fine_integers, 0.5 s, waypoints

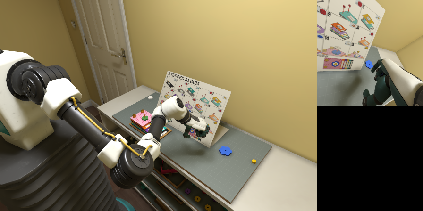R 368 -519 929, 0 0 -100, 56 -83 0, 37, tips 15 11 113, 15 82 114, 6 44 74, -10 40 66, -21 39 60. Base. Camera -280 -699 1558, 73 41 -56, 44 -89 -8
36751,-51947,92936,30039,9193,11,3693,1514,1118,11288,1527,8243,11410,637,4380,7431,-980,4038,6606,-2131,3878,5959,0,0,0

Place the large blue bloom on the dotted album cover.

41805,-64750,83949,28766,12622,-55,3673,1508,1110,11287,1530,8248,11406,563,4380,7397,-984,4043,6683,-2110,3877,5969,0,0,0
